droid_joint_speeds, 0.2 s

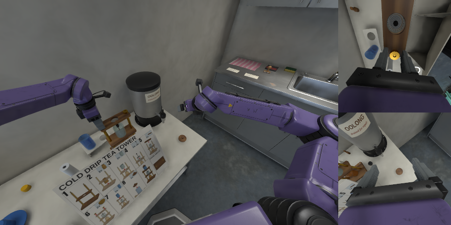R joints 104 68 87 127 37 87 38, 536 -229 335, 67 1 -74, 1 -100 0, 94. L joints 130 33 45 86 99 89 -59, 562 217 298, 0 0 -100, -92 -39 0, 37. Torso joints 773. Base. Camera 130 -20 732, 69 -18 -70, -25 -97 0

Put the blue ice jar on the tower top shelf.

[0.00, 0.00, 0.00, 0.01, 0.00, 0.01, 0.00, 0.00, 0.18, -0.01, 0.02, -0.13, 0.05, 0.29, -0.19, 0.61, 0.000, 0.000, 0.000, 0.00]
